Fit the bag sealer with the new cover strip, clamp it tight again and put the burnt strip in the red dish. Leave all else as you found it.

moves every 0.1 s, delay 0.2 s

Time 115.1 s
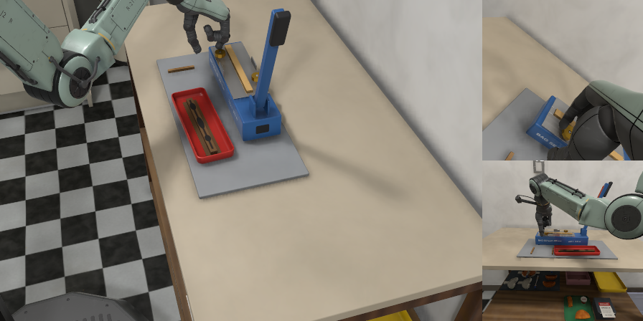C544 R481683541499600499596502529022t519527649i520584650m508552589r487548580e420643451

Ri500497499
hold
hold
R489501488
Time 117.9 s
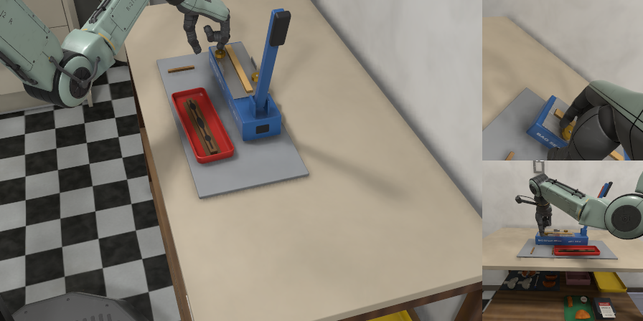C544 R482683541499600499596502529023t519527649i520586650m508552589r487548580e420643451

R503499496
Ri500498500
hold
R498500502
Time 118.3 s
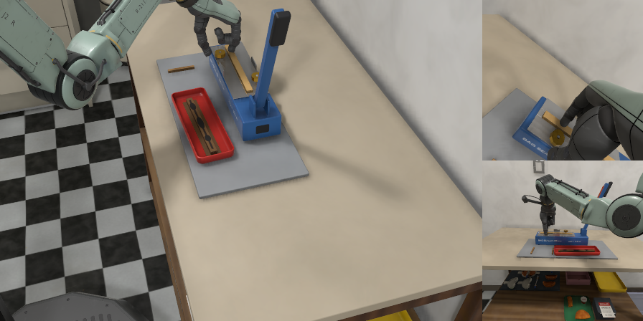C544 R487683537498600500596502530024t519527649i520587650m508552589r487548580e422644450

R490499509
R480499515
R473500508
R474501497
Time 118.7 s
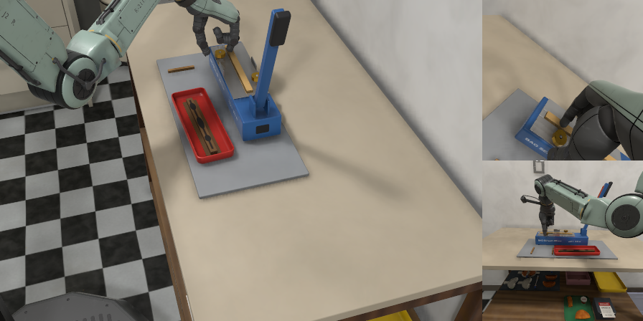C544 R485683539499600500596502529023t519527649i520586650m508552589r487548580e421643451

R498501496
R523501498
R523502492
R509501484
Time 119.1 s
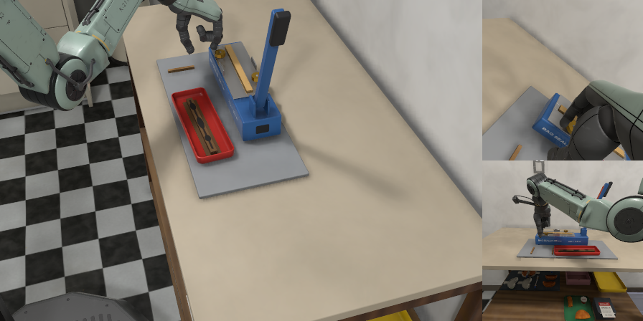C544 R477683541499600500596501529023t519527649i520586650m508552589r487548580e418644450

R497500478
R490500475
R483502480i500492499
R480503491i500490499
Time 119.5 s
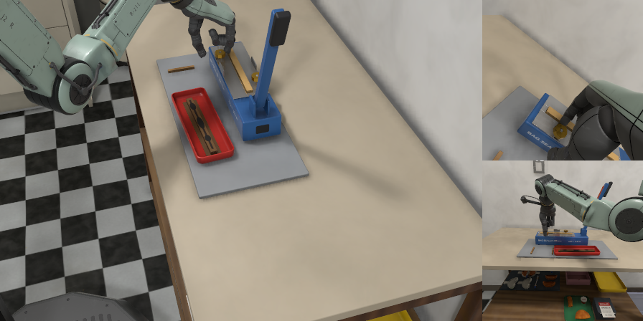C544 R483683537499600500595501530025t519527649i520590651m508552589r487548580e419645447

R486502506i500494499
R496501517i500499500
R503500522i500502500
R509499523
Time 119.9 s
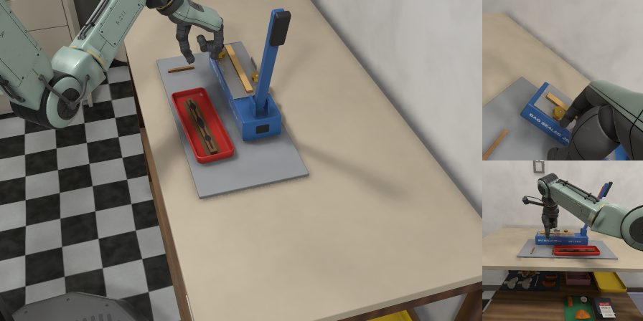C544 R477683531499600500596501529022t519526649i520584650m508552589r487548580e416648442

R516500517i499508501
R521501509i498510502
R522500497i498510501
R519498488501497500500i499504500
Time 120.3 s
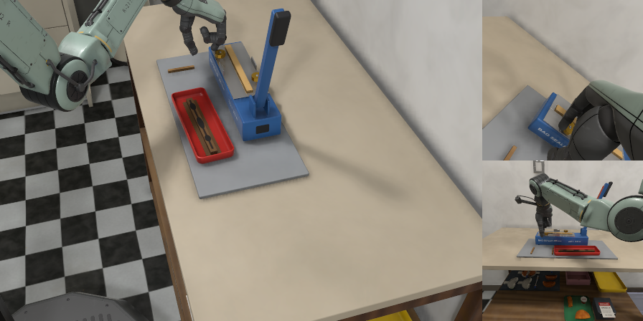C544 R479683540499600499596501530020t519527649i521580649m508552589r487548580e419644450

R511499489502485499500i500502500
R503501496502472498500i500498500
R500502500502468497500
R500502501503469498500i500498500
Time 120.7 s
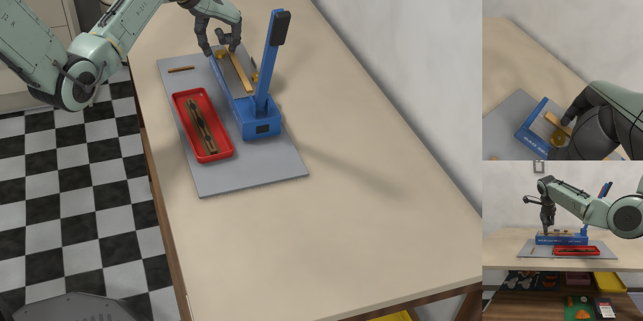C544 R487683538499600500592501539024t519527649i519588650m508552589r487548580e422645448

R500502500503469498500
R501502499503469498500
R501503499502470498500
R500502500502474499500
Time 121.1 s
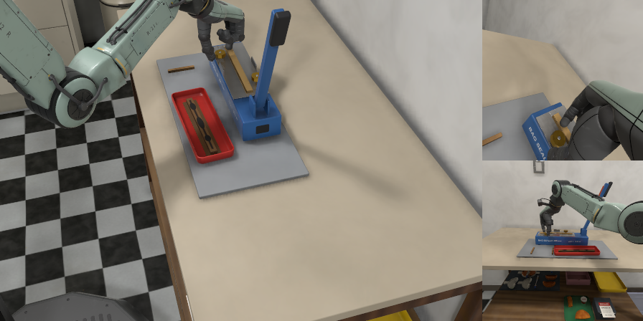C544 R487684538502600503563496578023t519527649i519586650m508552589r487548580e423647441

R500502500501485500500
R500501500501495500500i500499500
hold
hold
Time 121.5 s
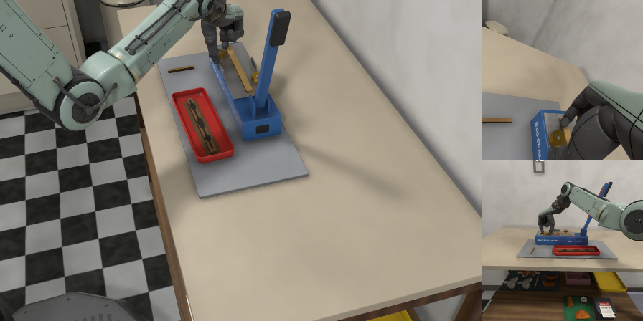C544 R487685538503600507531492595023t519527649i520586650m508552589r487548580e427646439

hold
Rt500501500i500499500
R501502500498500501500t500505500i500496500
R501503500497500501500t501508500i501492500
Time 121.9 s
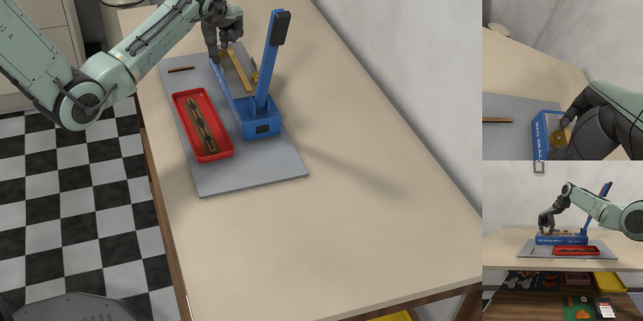C544 R487685538502600508530492595023t519527649i520586650m508552589r487548580e426646439

R501503500496500501500t500506500i501489500
R501504500496500501500t500505500i501494500
Rt500499500i501495500
R500502500499501500500t500504499i500497499r500500499
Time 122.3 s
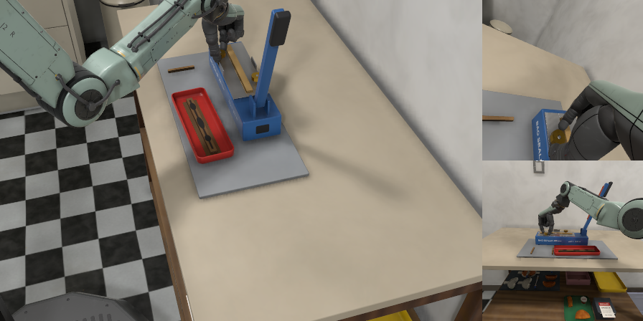C544 R487685538501600504530496595012t520533649i521577650m508552589r487548580e428646441

R500502500501509500500t500510497i501492497m500500497r500500497
R500501499503517499500t501515496i502487496m500500496r500500496
R499500499504523498500t502515496i502488496m500500496r500500496
R499500500503527497500t503515496i502487496m500500496r500500496
